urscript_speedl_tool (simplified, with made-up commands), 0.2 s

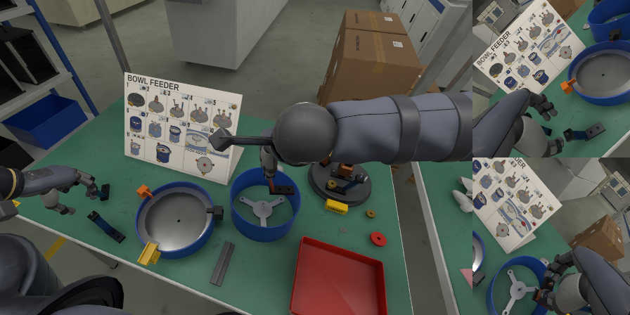R 70 367 297, 2 100 1, 2 -1 100, 16, tips 15 31 124, 24 62 125, 6 62 125, -10 42 56, -22 42 51. L -379 465 275, 1 100 0, -51 0 -86, 35, tips 15 -22 124, 24 -72 125, 6 -72 125, -10 -40 66, -21 -39 60. Base. Head 20 48. Camera 1437, 0 74 67, 100 0 0

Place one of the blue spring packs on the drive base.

right: speedl(in_tool([0.219, -0.113, 0.063, 0.00, 0.03, -0.91]), a=5)
right: rq_move(252)
right: set_thumb([0.000, 0.000, 0.000])
right: set_index([0.000, 0.000, 0.000])
right: set_middle([0.000, 0.000, 0.000])
right: set_ring([0.000, 0.000, 0.000])
right: set_little([0.000, 0.000, 0.000])
left: speedl(in_tool([-0.005, 0.008, 0.150, 0.04, -0.01, -0.03]), a=5)
left: rq_move(162)
left: set_thumb([0.000, 0.000, 0.000])
left: set_index([0.000, 0.000, 0.000])
left: set_middle([0.000, 0.000, 0.000])
left: set_ring([0.000, 0.000, 0.000])
left: set_little([0.000, 0.000, 0.000])
set_base([0.000, 0.000, 0.00])
set_head([0.00, 0.00])
